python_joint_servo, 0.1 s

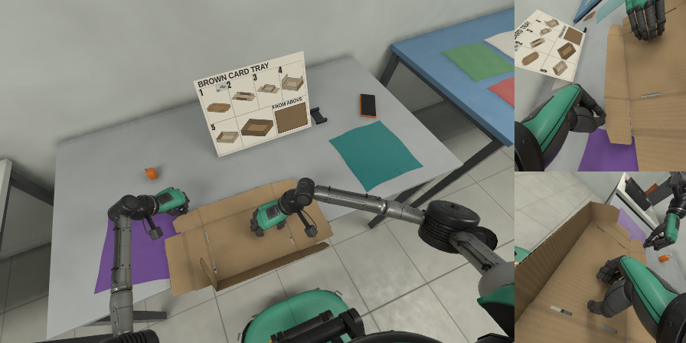R joints 48 29 -68 89 74 -56 -40, 425 17 817, 0 0 -100, 7 100 0, 47, tips 16 13 124, 22 76 125, 4 76 125, -12 78 122, -28 80 109. L joints 48 35 -34 57 81 -71 -67, 577 270 847, 1 0 -100, -43 90 -1, 0, tips 10 -42 124, 17 -50 125, 6 -44 72, -10 -40 65, -21 -39 58. Torso joints 313. Base. Camera 201 111 1601, 49 -15 -86, -34 -94 -4
right.servo_j([0.841, 0.500, -1.191, 1.552, 1.296, -0.980, -0.693])
right.gripper.move(0.047)
right.move_thumb(0.016, 0.013, 0.124)
right.move_index(0.022, 0.076, 0.125)
right.move_middle(0.004, 0.076, 0.125)
right.move_ring(-0.012, 0.078, 0.122)
right.move_little(-0.028, 0.080, 0.109)
left.servo_j([0.830, 0.607, -0.601, 0.988, 1.411, -1.233, -1.166])
left.gripper.move(0.000)
left.move_thumb(0.010, -0.042, 0.124)
left.move_index(0.017, -0.050, 0.125)
left.move_middle(0.006, -0.044, 0.072)
left.move_ring(-0.010, -0.040, 0.065)
left.move_little(-0.021, -0.039, 0.058)
torso.move(0.313)
base.move(0.000, 0.000, 0.000)

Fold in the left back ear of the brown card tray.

right.servo_j([0.826, 0.493, -1.198, 1.522, 1.293, -0.960, -0.716])
right.gripper.move(0.031)
right.move_thumb(0.015, 0.021, 0.123)
right.move_index(0.021, 0.075, 0.125)
right.move_middle(0.004, 0.077, 0.125)
left.servo_j([0.738, 0.676, -0.579, 1.120, 1.429, -1.229, -1.123])
left.move_thumb(0.019, -0.076, 0.107)
left.move_index(0.024, -0.018, 0.107)
left.move_middle(0.006, -0.044, 0.069)
left.move_ring(-0.010, -0.040, 0.062)
left.move_little(-0.021, -0.039, 0.055)
torso.move(0.312)
